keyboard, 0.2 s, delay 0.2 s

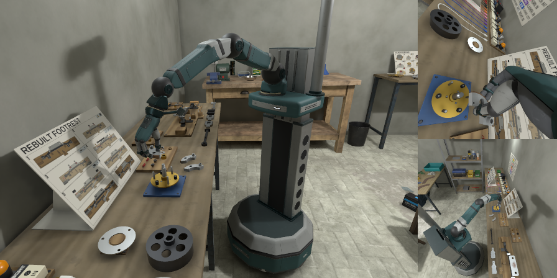R -222 374 768, 0 98 18, -61 14 -78, 22, tips 16 14 126, 21 51 124, 7 51 122. Base. Camera 508, -2 39 92, 100 4 0

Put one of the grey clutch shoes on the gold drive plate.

> d3 f1 s12 q1 x15
